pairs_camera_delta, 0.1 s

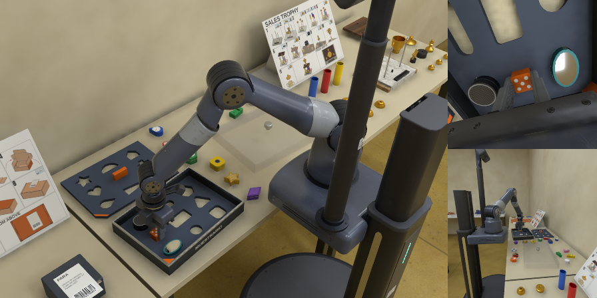R -198 246 1549, -2 76 65, 75 44 -49, 29. Base. Camera 1232, 2 -76 -65

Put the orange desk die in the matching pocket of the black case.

position x=+0 y=+0 z=+0 rotation rx=+0.4 ry=-0.2 rz=+0.2 grip=+25 | base forward=+0 left=+0 turn_left=+0.0
